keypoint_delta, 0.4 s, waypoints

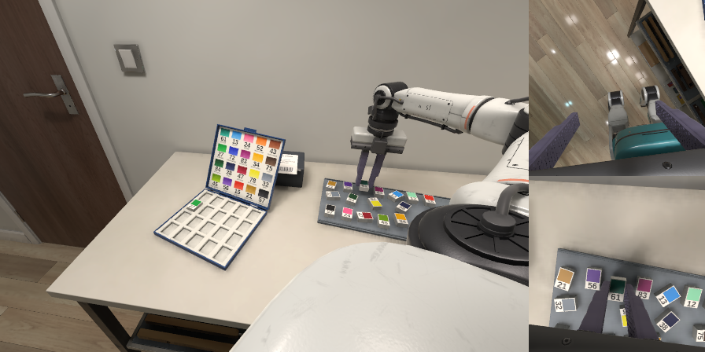R 304 429 583, 0 100 0, 97 0 -24, 25. L -236 161 -45, 0 100 0, 57 0 82, 128. Base. Head -55 35. Camera 479, 0 57 82, 100 0 0

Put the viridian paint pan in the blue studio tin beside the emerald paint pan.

R392480417506499501494499499 E500500
